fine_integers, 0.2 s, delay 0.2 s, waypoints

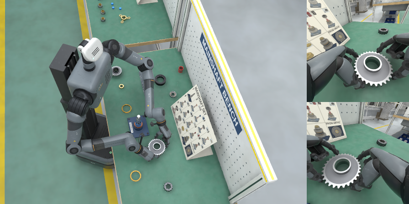R 518 -203 15, 18 44 -88, 88 -47 -6, 50, tips 10 1 123, 28 92 124, 6 44 70, -13 41 62. L 552 -111 15, -16 -45 -88, -97 24 6, 51, tips 9 -1 123, 28 -94 125, 6 -43 67, -13 -40 59. Base. Camera 612 -866 1922, -9 48 -87, 95 30 6
51831,-20265,1522,-23980,-14165,-5657,5041,993,99,12258,2770,9197,12448,560,4384,6951,-1329,4121,6219,55242,-11067,1537,16807,-21051,3566,5084,888,-126,12259,2787,-9373,12453,560,-4345,6672,-1328,-4029,5875,0,0,0

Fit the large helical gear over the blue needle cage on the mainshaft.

52013,-19162,3022,-23894,-14297,-5970,3523,1717,905,12420,2759,8297,12503,560,4378,7059,-1314,4072,6260,54582,-12318,3037,16684,-21060,3810,3478,1691,-2280,12358,2586,-7119,12452,560,-4446,6424,-1332,-4169,5684,16,1,-1
